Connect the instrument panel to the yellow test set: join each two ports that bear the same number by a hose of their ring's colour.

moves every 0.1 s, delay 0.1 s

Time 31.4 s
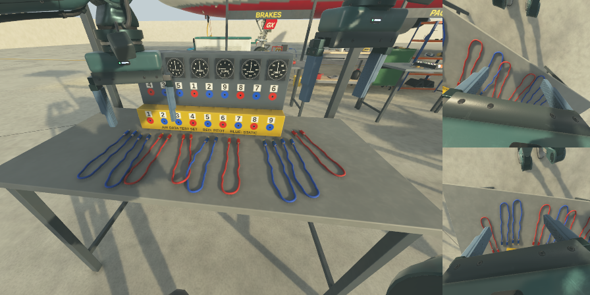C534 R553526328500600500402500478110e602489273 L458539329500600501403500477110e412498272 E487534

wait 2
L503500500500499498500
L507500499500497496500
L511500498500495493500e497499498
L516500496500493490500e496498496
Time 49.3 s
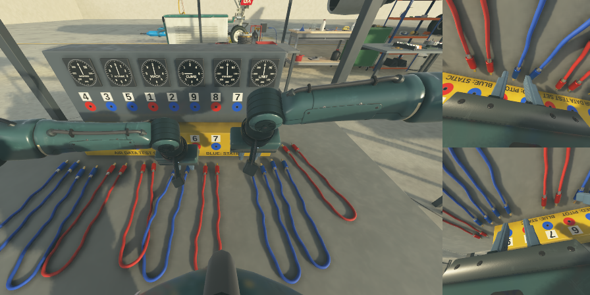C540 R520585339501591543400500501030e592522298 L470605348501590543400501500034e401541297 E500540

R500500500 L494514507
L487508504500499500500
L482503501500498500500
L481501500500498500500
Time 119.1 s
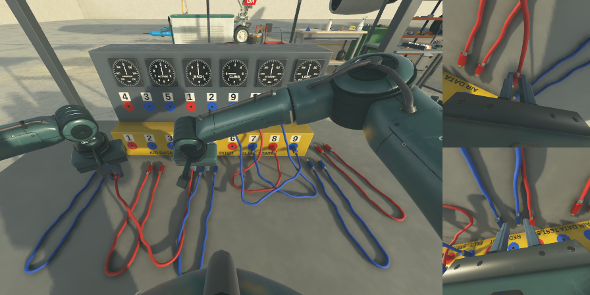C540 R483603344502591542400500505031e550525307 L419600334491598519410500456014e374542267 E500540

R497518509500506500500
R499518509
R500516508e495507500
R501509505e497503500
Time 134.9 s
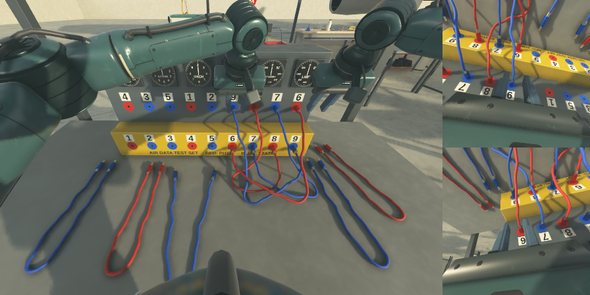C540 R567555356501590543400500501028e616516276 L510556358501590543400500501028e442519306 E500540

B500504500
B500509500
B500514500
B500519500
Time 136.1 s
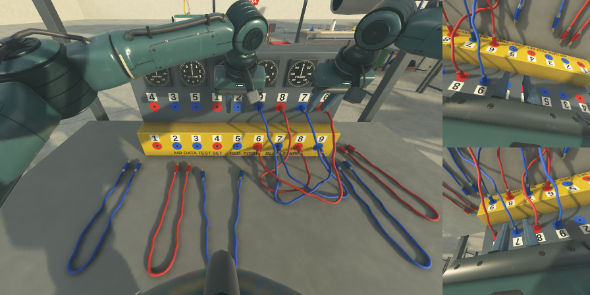C540 R567555356501590543400500501028e614516276 L510556358501590543400500501028e440519306 E500540

B500539500
B500538501
B500537501
B500535500
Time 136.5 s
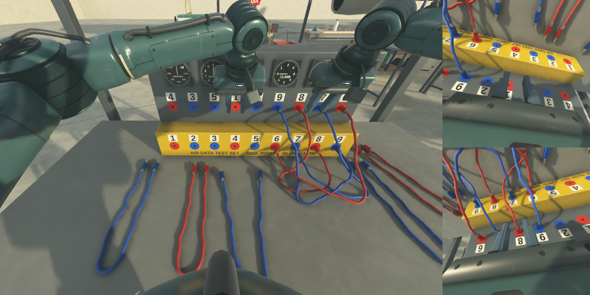C540 R567555356501590543400500501028e614516276 L510556358501590543400500501028e440519306 E500540

B501533500
B501530500
B500526500
B500522500
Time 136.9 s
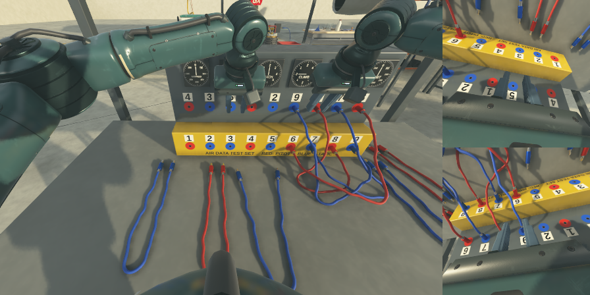C540 R567555356501590543400500501028e614516276 L510556358501590543400500501028e441519306 E500540

B500518500
B500514500
B500509500
hold
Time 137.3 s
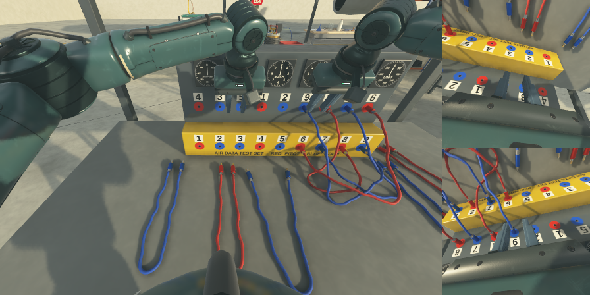C540 R567555356501590543400500501028e615516276 L510556358501590543400500501028e442519306 E500540

hold
hold
hold
hold
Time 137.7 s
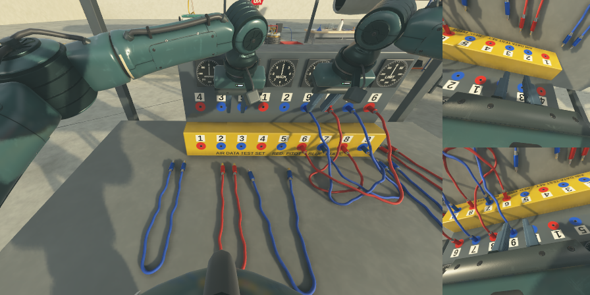C540 R567555356501590543400500501028e615516276 L510556358501590543400500501028e442519306 E500540

R485501495 L487507495
R470503489 L474515490
R456504484 L462522487
R452504482e482489514 L459524486
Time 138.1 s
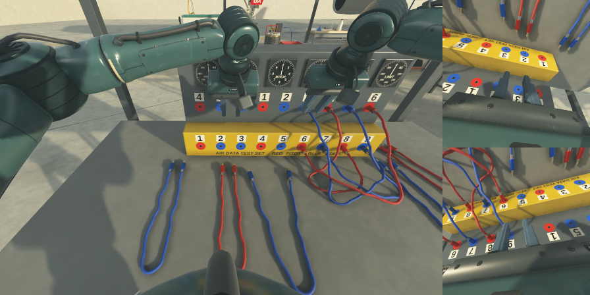C540 R559556353501590543400500501028e612514279 L503560356501590543400500501028e431522306 E500540

R450505481499499500500e477487516 L457526484
R449505481e474487518 L456526484500499500500
R448505481e471488519 L456526484
R449505481500499500500 L456526484
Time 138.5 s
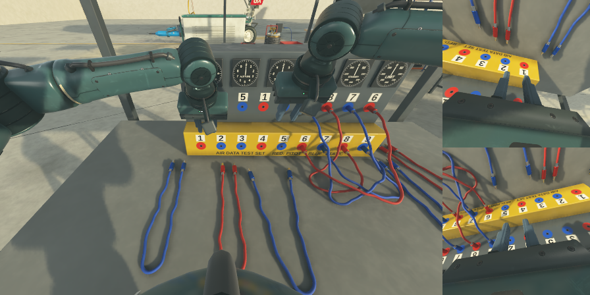C540 R538558346501591542400500500028e602509287 L485571349501590543400501500028e411528301 E500540

R451509482 L457526484
R453515484500499500503 L460524485e462512478
R463528490 L466520487e469507479
R474540497 L474515490
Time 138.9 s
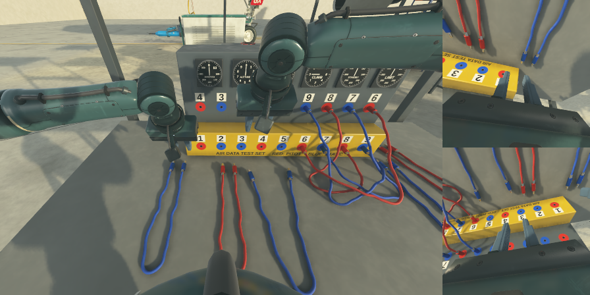C540 R517563339500590543400501499031e588508294 L467581342501590543400501500028e396533292 E500540

R487549503e485517515 L486508495
R496552507e491520513
R500553508e494524512
R501552508e494526511
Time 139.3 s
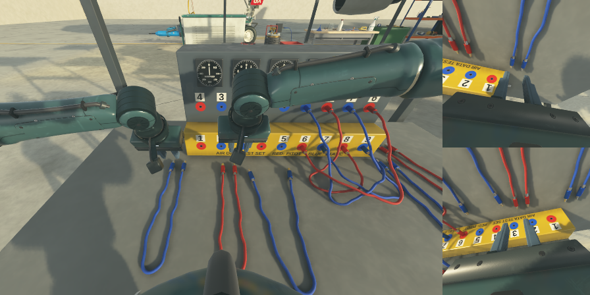C540 R512584340500591542400501499031e583517300 L462584340500590543400500500028e392534290 E500540

R500543507 L500500500
R500532505 L500500500
R500517503500500500500
hold
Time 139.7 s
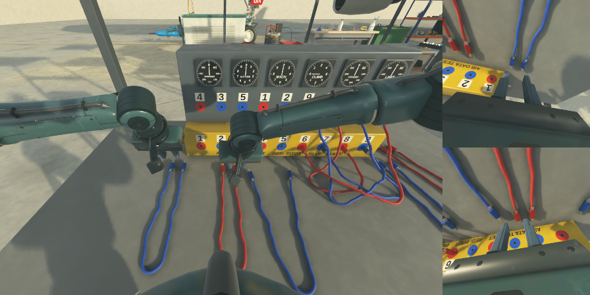C540 R512599342500591542400501499031e581523303 L462584340500590543400500500028e392534290 E500540

hold
hold
hold
R500508505
R499516509
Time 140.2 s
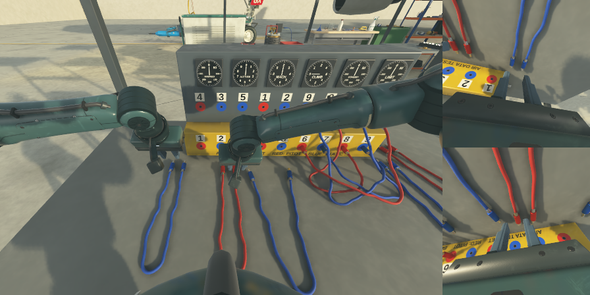C540 R512600343500591542400501499031e581525303 L462584340500590543400500500028e392534290 E500540

R498520511499500500500
R499517510
R500516508
R500514506
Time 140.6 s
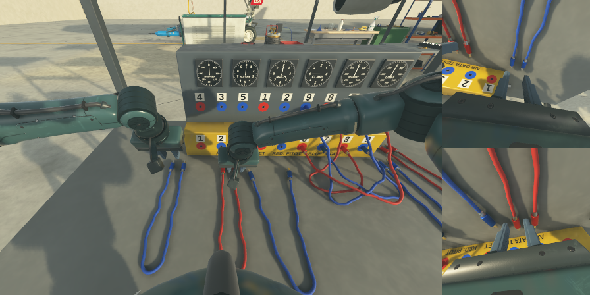C540 R512608347500591541400501499031e579530305 L462584340500590543400500500028e392534290 E500540

R499508504
hold
hold
R500501500500500500469
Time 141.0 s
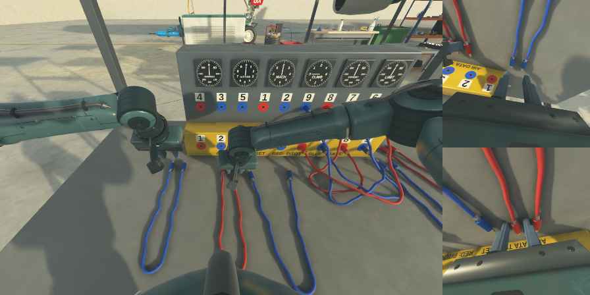C540 R512611348500591542400501499031e578531305 L462584340500590543400500500028e392534290 E500540

hold
hold
R501501500500500500500
hold
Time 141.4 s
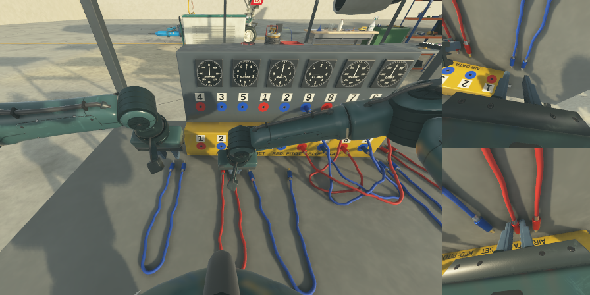C540 R512611348500591542400500499014e578531305 L462584340500590543400500500028e393534290 E500540

R501501500
hold
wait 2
R507487497500501500500e507488496 L513503501500498500500
R517475493e517480491 L528506502500496500500
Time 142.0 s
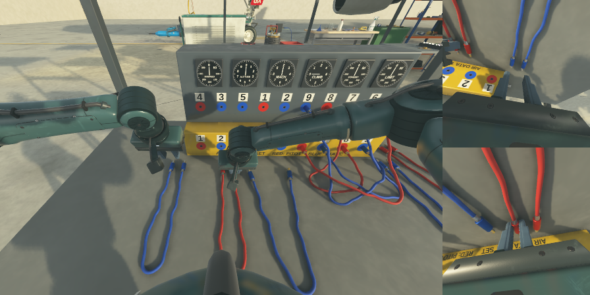C540 R512611348500591542400500499014e580530305 L463584341500590543400500500028e394534291 E500540

R531474489500503500500 L540509502500495500500
R544483486500505500500 L545510502500495500500
R550491486500506500500 L547511502500495500500
R553496486500506500500e542495474 L548511502500494500500
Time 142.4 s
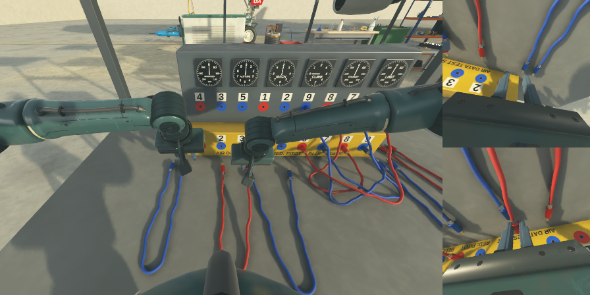C540 R524602344501591542400500503014e590525300 L477587341497590543400500493028e406535299 E500540

R553499487500506500500 L546512502500494500500
R550499487499506500500 L543514503500495499500
R543500489499505500500 L533516503500497499500e534506508
R532500492500504499500 L521515503501498500500e523506505
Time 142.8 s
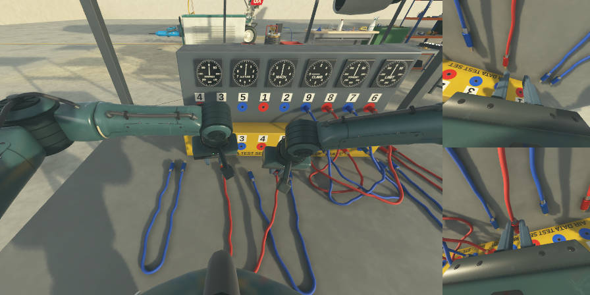C540 R548601338505591541401500513014e611525285 L498593343494591542401501485028e429539308 E500540

R518499495 L510509502
hold
L500502500
hold
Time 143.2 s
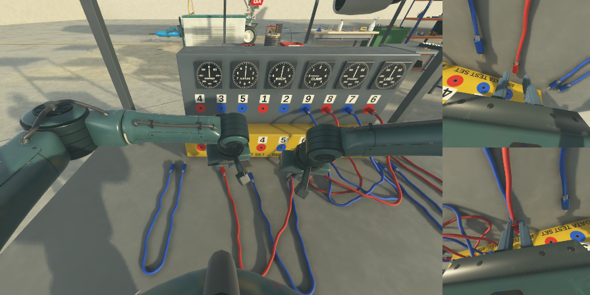C540 R555602336507591541401501516014e614526282 L502598343493590543401500483028e432541308 E500540

hold
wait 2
L500499500
hold
hold
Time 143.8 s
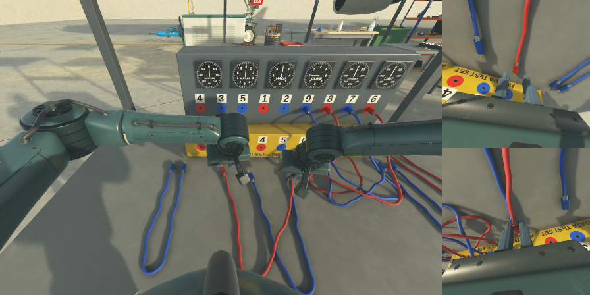C540 R555602336507591542401501516014e614526282 L502598343493590543401501483028e432541308 E500540

hold
L500510505499497499500
L500520509499495499500
L499525511500495500500
L499522510500496500500
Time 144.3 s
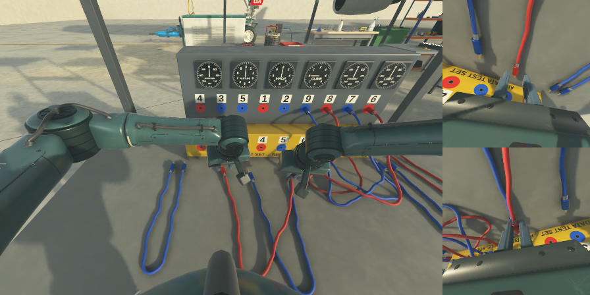C540 R555602336507591542401501516014e614526282 L502602345493591542402501480028e433544308 E500540

R500500500 L499520509
L499517507
L499510504
hold
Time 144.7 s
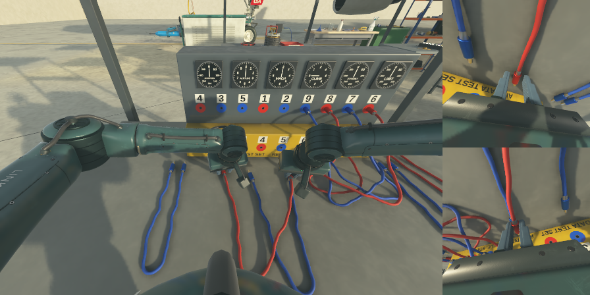C540 R555602336507591541401501515014e614526282 L501611349491591541403501476028e435549308 E500540

hold
L500501500500500500472
hold
hold
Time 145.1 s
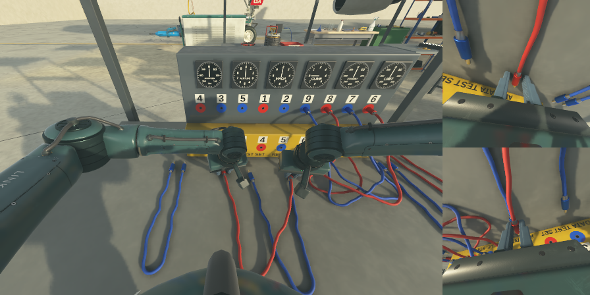C540 R555602336507591542401501515014e614526282 L501611349490591541403500476019e435549308 E500540

hold
hold
hold
L500487497
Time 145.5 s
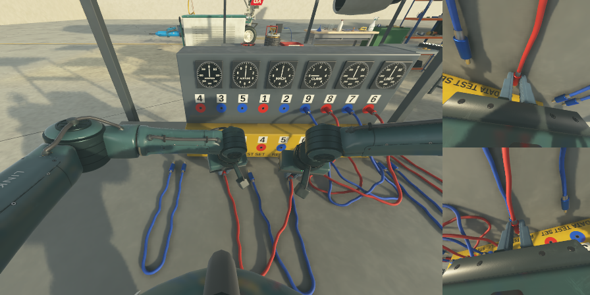C540 R555602336507591542401501515014e614526282 L501611349491591541403501476014e435549308 E500540

R498500502 L500471495e496482501
R489499510500498500500 L500457493e496475501
R479499521500495500500 L499451492
R471499529499493500500 L498449494
